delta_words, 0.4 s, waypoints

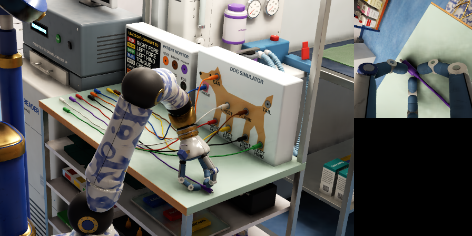R 121 837 1428, 34 86 -37, -58 51 64, 21, tips 0 -19 132, 16 8 132, -17 9 132. Base. Camera 842, 2 40 92, 100 -5 0

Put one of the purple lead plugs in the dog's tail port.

R down 4 away 1 tipaway 0 close 8t500500500i494498501m506498501 B500500500
